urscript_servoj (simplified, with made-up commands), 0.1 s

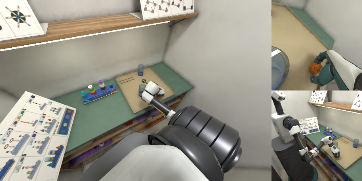R joints -11 34 110 -4 -101 96, 308 -480 30, 0 0 -100, -1 -100 0, 46, tips 15 16 125, 24 77 126, 6 77 126, -10 40 66, -22 39 60. Torso joints 392. Base. Head -38 50. Camera 57 -52 669, 50 -39 -77, -62 -79 1
servoj([-0.1926, 0.5910, 1.9202, -0.0674, -1.7628, 1.6763])
rq_move(132)
set_thumb([0.015, 0.016, 0.125])
set_index([0.024, 0.077, 0.126])
set_middle([0.006, 0.077, 0.126])
set_ring([-0.010, 0.040, 0.066])
set_little([-0.022, 0.039, 0.060])
set_torso([0.392])
set_base([0.000, 0.000, 0.0000])
set_head([-0.6641, 0.8725])

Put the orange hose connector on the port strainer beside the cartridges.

servoj([-0.1929, 0.5912, 1.9214, -0.0674, -1.7626, 1.6767])
rq_move(153)
set_thumb([0.015, 0.022, 0.125])
set_index([0.024, 0.070, 0.126])
set_middle([0.006, 0.072, 0.126])
set_little([-0.021, 0.039, 0.061])
set_base([0.000, 0.000, -0.0005])
